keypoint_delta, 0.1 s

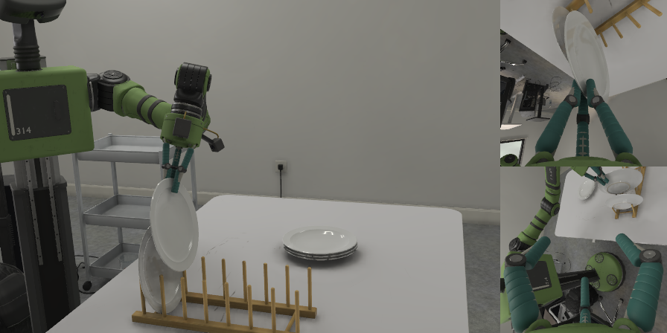R -520 135 1135, 72 57 39, 32 23 -92, 102. L -177 334 1149, -23 91 -35, 90 6 -43, 10. Camera 598, -1 25 97, 100 4 0

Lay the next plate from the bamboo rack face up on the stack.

R500499501499500503502502495 L526484538495484471513488463
